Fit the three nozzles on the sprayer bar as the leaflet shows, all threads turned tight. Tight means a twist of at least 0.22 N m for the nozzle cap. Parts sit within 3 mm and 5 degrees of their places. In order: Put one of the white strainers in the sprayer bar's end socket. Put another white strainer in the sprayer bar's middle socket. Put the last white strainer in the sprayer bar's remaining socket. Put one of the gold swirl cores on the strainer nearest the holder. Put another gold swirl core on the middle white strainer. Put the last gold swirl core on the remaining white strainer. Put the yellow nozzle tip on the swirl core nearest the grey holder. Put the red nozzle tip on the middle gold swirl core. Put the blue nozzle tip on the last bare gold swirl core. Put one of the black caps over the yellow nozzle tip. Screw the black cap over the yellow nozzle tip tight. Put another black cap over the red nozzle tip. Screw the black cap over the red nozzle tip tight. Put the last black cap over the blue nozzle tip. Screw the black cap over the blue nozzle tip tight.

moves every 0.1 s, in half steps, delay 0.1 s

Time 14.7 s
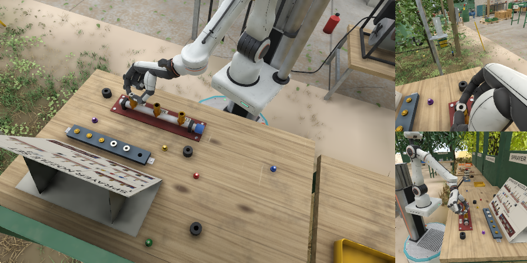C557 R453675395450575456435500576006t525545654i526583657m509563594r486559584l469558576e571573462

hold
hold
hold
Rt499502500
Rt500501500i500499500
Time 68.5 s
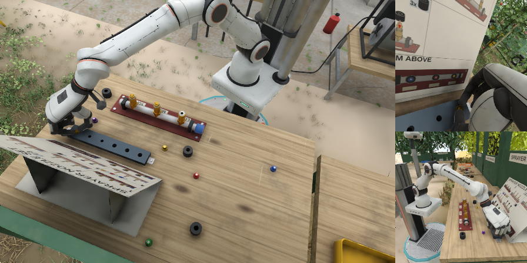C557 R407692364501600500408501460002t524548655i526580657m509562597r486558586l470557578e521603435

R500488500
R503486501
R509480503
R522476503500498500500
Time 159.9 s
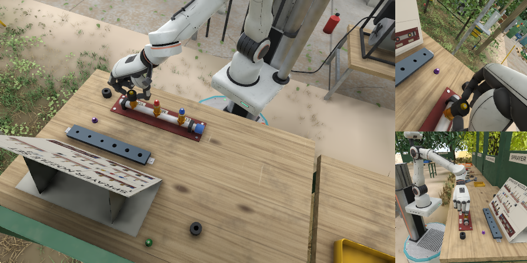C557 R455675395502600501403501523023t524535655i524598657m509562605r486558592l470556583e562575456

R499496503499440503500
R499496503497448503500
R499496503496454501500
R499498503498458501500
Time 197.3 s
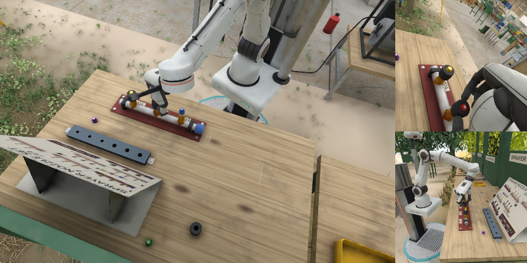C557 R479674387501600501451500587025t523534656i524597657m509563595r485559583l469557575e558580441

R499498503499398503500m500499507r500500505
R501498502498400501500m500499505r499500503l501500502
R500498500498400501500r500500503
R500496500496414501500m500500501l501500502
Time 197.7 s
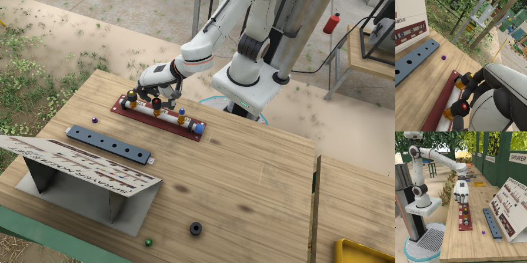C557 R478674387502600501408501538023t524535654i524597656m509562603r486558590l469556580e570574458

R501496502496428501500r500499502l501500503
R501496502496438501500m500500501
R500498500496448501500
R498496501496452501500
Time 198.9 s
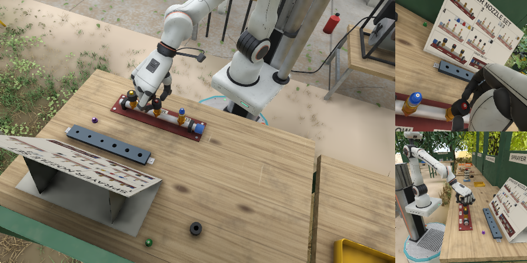C557 R478674386501600501438502422023t524535654i524598656m509562605r486557594l470556584e576573468

R498498501497448499500
R497498499498442501500
R499500498500434500500
R500500500499426498500
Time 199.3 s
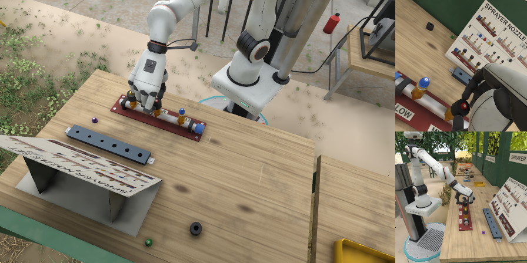C557 R478674386500600500472501404023t524535654i524598656m509562605r486557594l470556584e568573464

R500500500499416496500
R500500500499414496500t500504500i500497500
R500500500499420498500t501505500i501495500
R500500500501436497500
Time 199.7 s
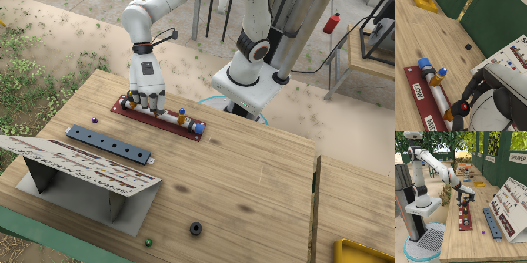C557 R478673385500600500532500405022t524536654i524597656m509562605r486557594l470556584e552578457

R500500500501464497500t500498500i501495500
R500500500501488497500i500495500
Ri500495500
Rt500503499i500498498m500500499r500500499
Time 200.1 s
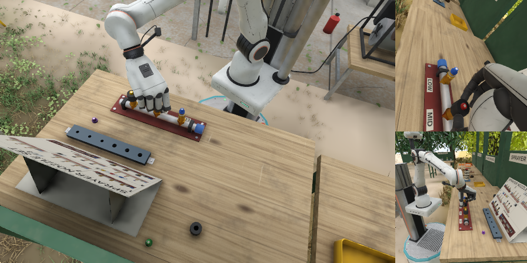C557 R478674385501600500559499419018t524537654i525591657m509562605r486557594l470556584e544582453

Rt500509497i501493496m500500496r500501496l500500497
Rt501514496i502489494m500499495r500500496l501500496
R501498502500514500500i502488495m500500495r500500496l501501496
R501496502500542500500t501513496i502487495m500500495r500500496l501501496
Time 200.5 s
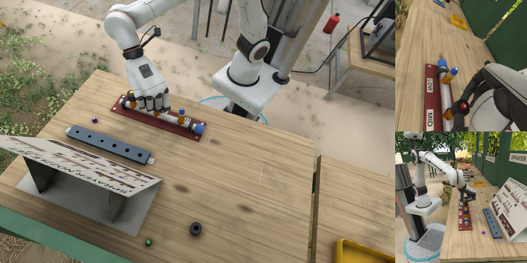C557 R478674385501600500559499419014t524540653i525590655m509562602r486557591l470556581e543582453

R501496504500566500500m500500496r500500496
R499498504498582501500m500500496r500501496l500501497
R499498504499588503500m500500496r500501496l500501497
R501498504499582503500m500500496r500501496l500501497
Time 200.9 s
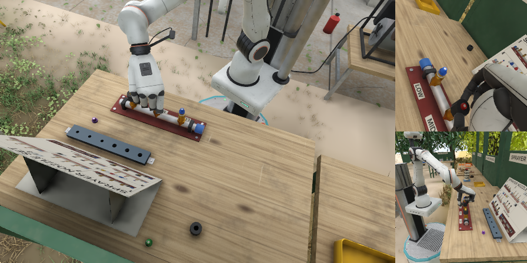C557 R478674385503600501519500402013t524541654i525589656m509562596r486557586l470557577e554577458

R501498504499572503500m500500496r500501496l500501497
R501498504501564504500
R501498504501556504500m500502498r499502498l500501498
R501498504501552502500
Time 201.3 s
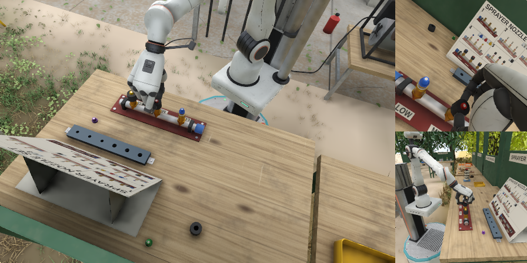C557 R477674386503600500464501407013t524541654i525590656m509562591r486558581l469559573e569573464

R501498504501546502500
R501498504501542502500m500501499r500502499
R501498504501538502500
R501498504501538502500
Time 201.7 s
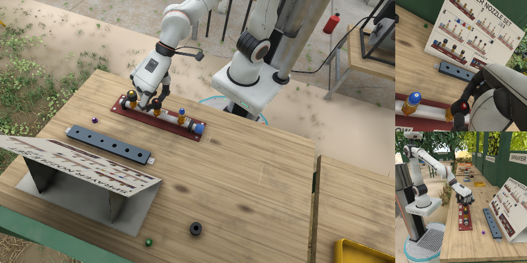C557 R478674386502600500433501426014t524541654i525590656m509564590r486560580l469560572e576573468

R503498503501536502500
R503498503501538502500
R501498504502540499500
R503500501502540499500
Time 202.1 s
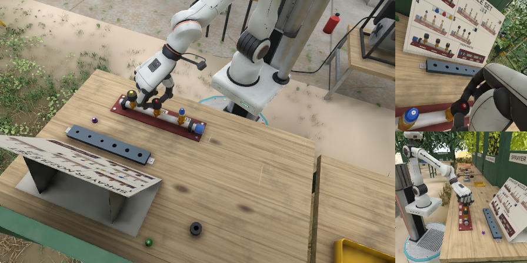C557 R478674386501600500414501448015t524541654i525590656m509564589r486561579l469560572e579573469

R503500501502544499500
R503500503500554500500
R501498504501562502500
R503500503502570499500
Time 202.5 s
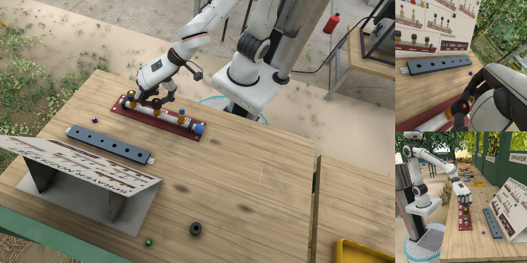C557 R478674387501600499402501481015t524541654i525590656m509564589r486561579l469560572e577573468

R503500503502586499500
R503498503502596499500
R503498501502598499500
R503500501501598497500
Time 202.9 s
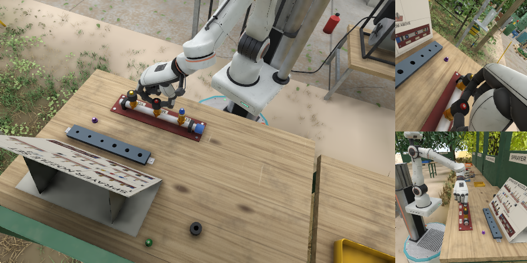C557 R478674387500600499406500534015t524541654i525590656m509564589r486561579l469560572e569574457

R503500501501602497500
R503498501501602497500
R503498501501606496500
R503500501501606496500t502510497i502490496
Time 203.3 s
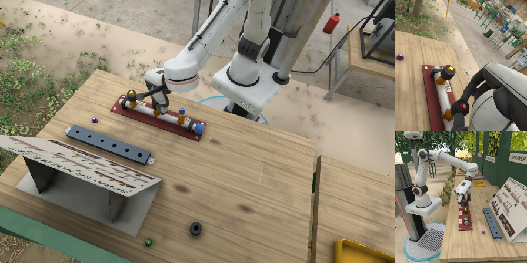C557 R479674387499600500463500593015t524541654i525589656m509564589r486561579l469560572e556581439

R500500500499592496500t501504499i501497499
R500500500499566498500t500499500i500501500
R501500502499510498500i500501500
R499500504499458496500t500498499i500502499
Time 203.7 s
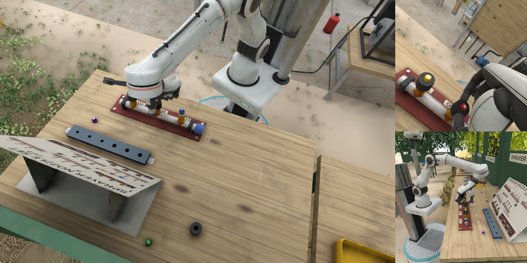C557 R479674386499600501529499596017t524539655i525590657m509564589r486561579l469560572e542591429

R500498506499420498500t500498500
R499498504497398499500t499495501i499506500m500499502r500499502l500499502
R501498504498394501500m500499508
R499496504498394501500t499498500m500499508r500497508l501497507
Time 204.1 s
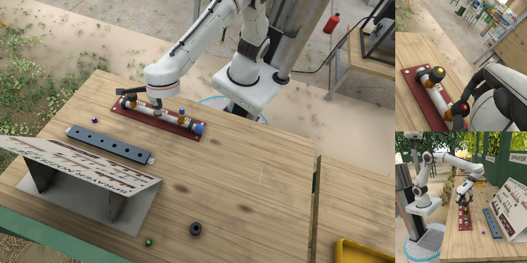C557 R479674387501600501489499599021t524537654i525592656m509564589r486561579l469560572e552584435

R501496502498396501500t500501500m500500509r500498506l501498504
R501496502499398503500m500499508r500496506l501498507
R500498500499400503500m500499507r500498505l501499506
R498498501498402501500t500501500
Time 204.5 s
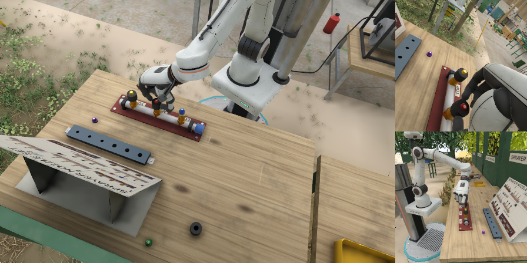C557 R478674387501600501416501554024t523535655i524597656m509563601r486557588l469556579e566575452

R499496503496410501500r500500503
R501496502496422501500r500501502l500500501
R501496502496432501500r500501502
R498496501496444501500
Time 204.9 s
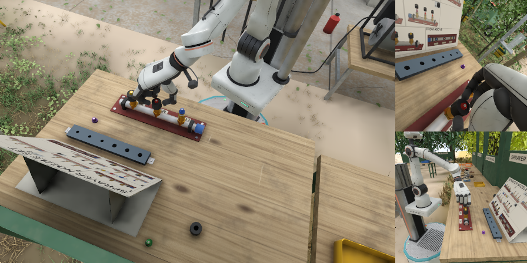C557 R478674387502600502401502490023t524535655i524597656m509562605r486556592l470555584e575573466

R498496501496452501500
R498498501496458501500
R496496501496460501500
R497496503498462501500
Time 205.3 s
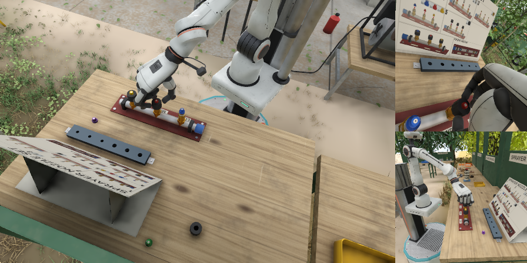C557 R478674386501600501412502453023t524535655i524597656m509562605r486557594l469555584e578573469

R498496501497462499500
R498498501497462499500
R498498501498462501500
R498498501498460501500
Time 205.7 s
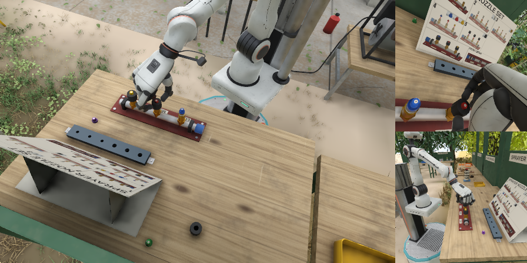C557 R478674386501600501429502430023t524535655i524597656m509562605r486557594l469555584e577573468

R498498501497456499500
R497498499497450499500
R497498499497446499500
R499498498497438499500
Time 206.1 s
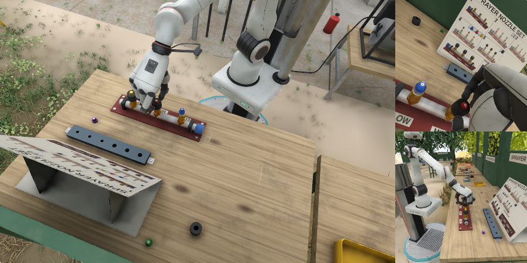C557 R478674386501600501457501410023t524535655i524597656m509562605r486557594l469555584e572573466

R500498500499432498500
R500500500499422498500
R500500500499414496500t500501500i500499500
R500500500501416496500t501505500i501495500
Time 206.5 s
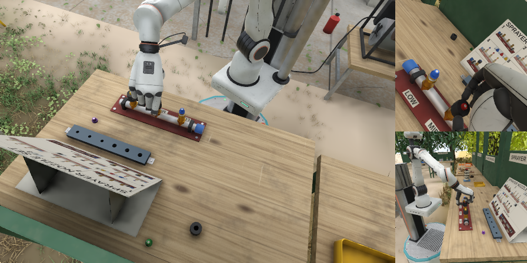C557 R478674385500600500507500400023t524535655i524597656m509562605r486557594l469555584e559575460

R500500500501428497500
R500498500501452497500t500504500i500495500
R500498500501480496500t499498499i500495500
Ri500499500
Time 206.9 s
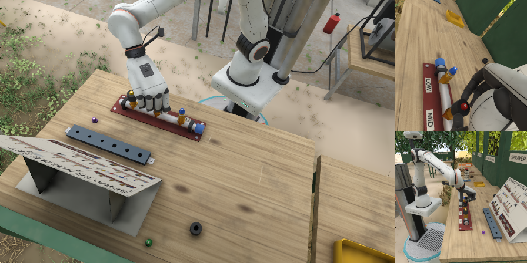C557 R478674385500600500557500418017t525539655i525592657m509562605r486557594l469555584e545581454

Rt500504498i501495498m500500498r500501498l501500499
Rt501511497i502491495m500499495r500500496l501501496
Rt501511497i502489495r500500496
Rm500500495r500500496l501501496
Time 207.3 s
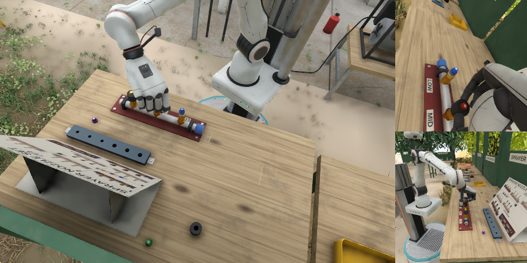C557 R478674385501600500558499419015t524540654i525590656m509562603r486557591l470556583e543582453

Rt502511496i502488495m500500495r500500496l501501497
R501496504t502512496m500500496r499500496l501501497
Ri502487495m500500496r499501496l500501497
Rm500500496r500501496l500500497
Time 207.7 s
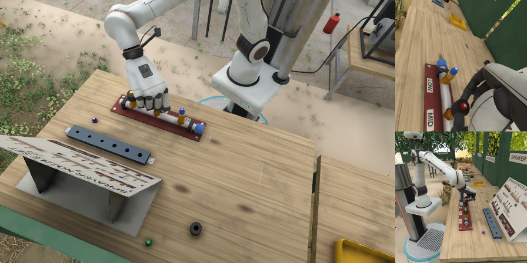C557 R478674385502600500558499419013t524541654i525590656m509561596r486557586l470557578e543582453

Rt501513496i502486494m500500496r500501496l500501497
R501498502500506500500m500501497r500501497l500501497
R501498502501530502500m500501497r499502498
R499498503501556502500
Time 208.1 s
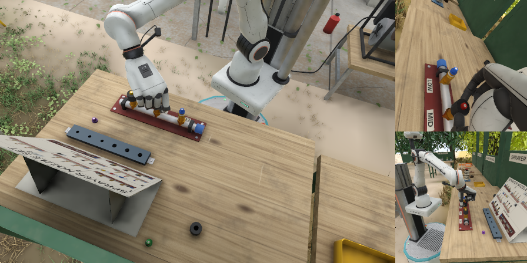C557 R478674385502600500557499418013t524541654i525590656m509562591r486558581l469559574e544582453

R499498504500574500500m500502498r499502499l500501499
R499498504499586503500
R499498504499586503500
R502498506499576503500
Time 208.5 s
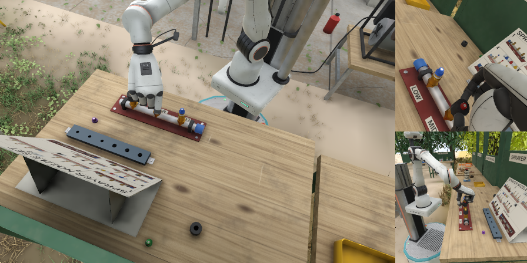C557 R478674385502600501508501400015t524541654i525590656m509564589r485560580l469560573e557576460

R501498504499568504500
R501498504499560504500
R501498504501552502500
R501498504501546502500
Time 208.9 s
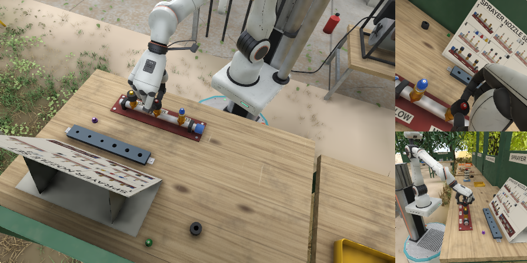C557 R478674386502600500461501408015t524541654i525590656m509564588r485560580l469560572e571573465

R501498504501542502500
R501498504501540502500
R501498504501538502500
R501498504501538502500
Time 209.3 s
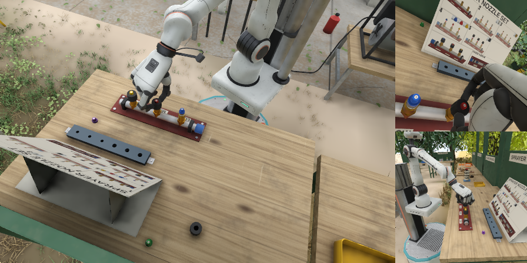C557 R478674386502600500430501429015t524541654i525590656m509564588r485560580l469560572e577573468

R501498504503538501500
R501498504503538501500
R501498504500540500500
R501498504500542500500
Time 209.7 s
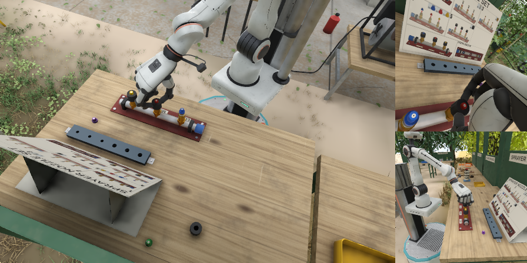C557 R478674387501600500412501452014t524541654i525590656m509564588r485560580l469560572e578573469

R501500504502550499500
R501498504502558499500
R501498504501566502500
R501500504501580502500
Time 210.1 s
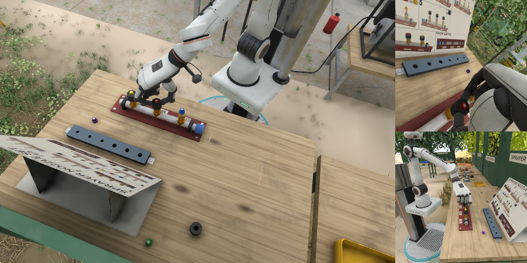C557 R478674387501600500401501488014t524541654i525590656m509564588r485560580l469560572e576573467

R501500504502592499500
R503498501502600499500
R503498501502600499500
R501500502501598497500
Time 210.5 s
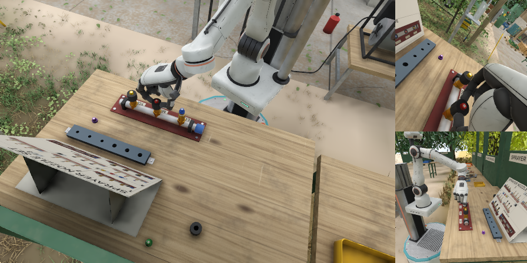C557 R478674387500600500415500553015t524541655i525589656m509564588r485560580l469560572e567575454

R501500502501600497500
R501500502501606497500
R503500501499610496500t501514494i502488494r500501499
R501500502499600496500t500507498i501494498
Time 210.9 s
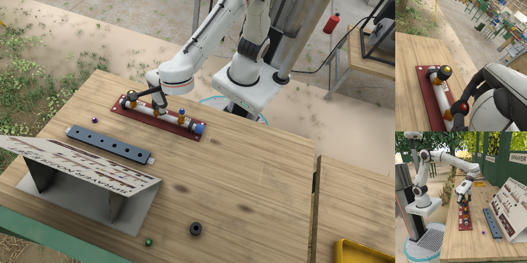C557 R479674386499600501475499597015t524541655i525589656m509564588r485560580l469560572e553583436

R501500502499578496500t500499500i500499500r500499500
R501498502499532496500i500501500r500499500
R499500504499476496500t501499500i500502500
R499500504499432498500t501499500i500502499
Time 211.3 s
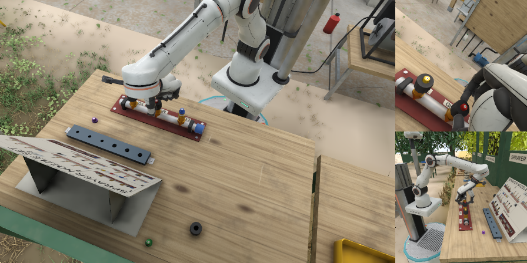C557 R479674386500600501529499596018t523538655i524590657m509564588r486560580l469560572e542591429

R501498504500406500500t500497500i500503500
R501498504498394501500t499495500i499506500m500498507r500500504l500499502
R499498504498390501500m500499508r500499505l501497507
R499498503498390501500t499500500m500499508r500498510l502495507
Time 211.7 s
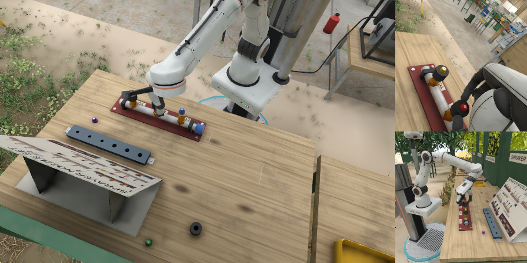C557 R479675387501600501468500595023t524535655i524594657m509563590r486560581l468559573e554582437

R499496503498398501500t500502500m500500509l501498506
R500496500498400501500m500499508r500499507l500501504
R500498500498400501500r500500503l500501504
R501498502496404501500m499500502r500500503
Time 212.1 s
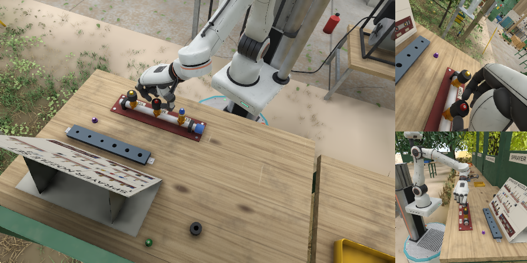C557 R478674387502600501410501543024t524535655i524597657m509562603r486558591l469556581e568574455

R501496502496420501500
R501496502496432501500m500500501l501499501
R498496501496442501500
R498496501496448501500
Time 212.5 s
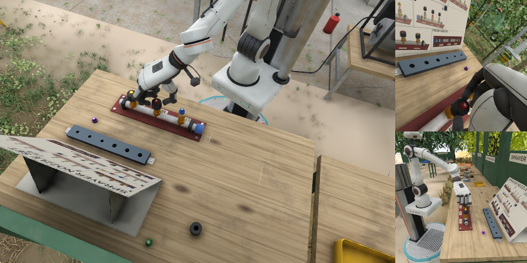C557 R478675387502600502402502482023t524535655i524597657m509562605r486557594l469556584e576573467

R498496501496454501500
R496498501496460501500
R496496501496462501500
R498496501498462501500
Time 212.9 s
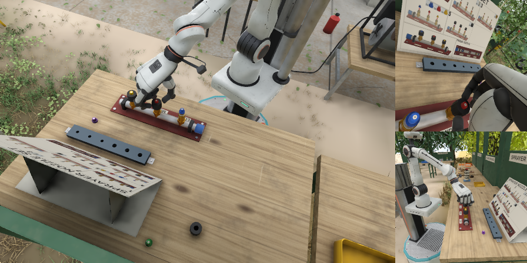C557 R478675387502600501414502449023t524535655i524597657m509562605r486557594l470555585e578573469

R498496501498462501500
R496498501498462501500
R496498501497460499500
R497498499497458499500
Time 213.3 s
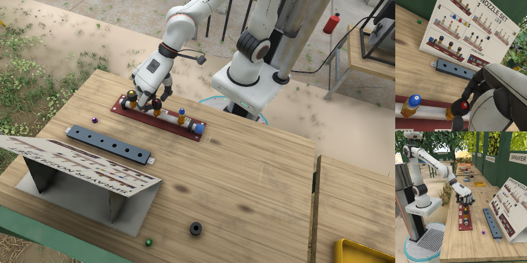C557 R478674387501600502432502426023t524535655i524597657m509562605r486557594l470555585e576573468

R497496499496452499500
R498498501497448499500
R497498499498440501500
R497498499497434499500
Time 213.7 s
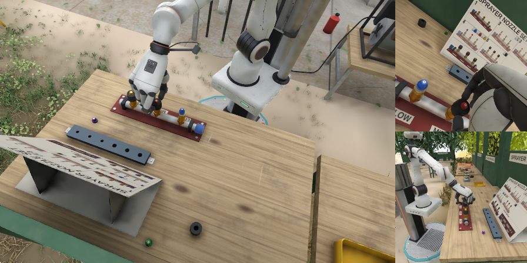C557 R478674386501600501462501407023t524535655i524597657m509562605r486557594l470555585e570573465

R497498499497426499500
R497498499499416498500
R499500498499414498500t501505500i501495500
R500500500499422498500
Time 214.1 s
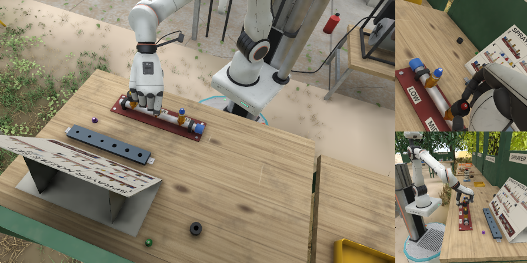C557 R478674385500600500517500402023t524535655i524597657m509562605r486557594l470555585e556576459

R500500500501444497500i501495500
R498498501501470497500t500503500i500495500
Rt499498499i500499499
R501498502499500498500t499504497i501494497m500500498r500500497l500500498
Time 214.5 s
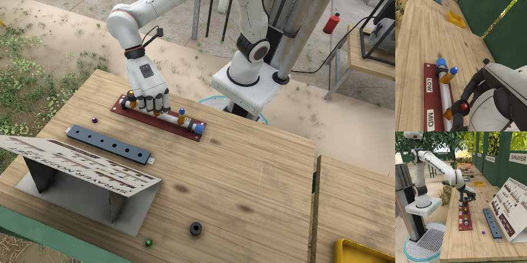C557 R478674385500600500557500418016t525540655i525592657m509562605r486557594l470555585e545581453

Rt500509496i502489495m500499495r500500496l501500496
R500498500499510498500t501512496i502487494r500500496l501501496
R498498501500534500500m500500495r500500496l501501496
R499498503500560500500t501514496i502486495m500500495r500500496l501501496
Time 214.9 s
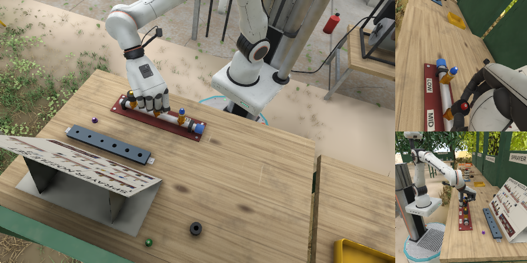C557 R478674385502600500555499416014t524540654i525590656m509561601r486557590l470556581e544581453

R499496504499580503500m500500496r500501496
R499498504499588503500m500500496r500501496l500501497
R499498504499586503500m500500496r500501496l500501497
R499498504499576503500m500500496r499501496l500501497
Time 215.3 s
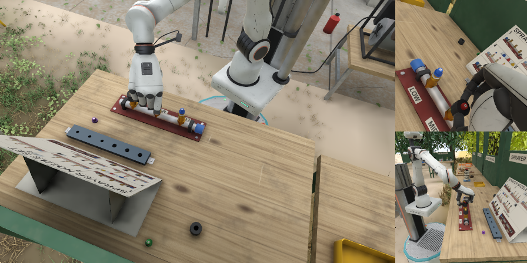C557 R478674385502600501502500400014t524541654i525590656m509561595r486558585l470557577e559575460

R499498504499564503500m500501497r499501497l500501497
R499498504501558502500
R499498504501552504500m500502498r500502498l500501499
R499500504501544504500
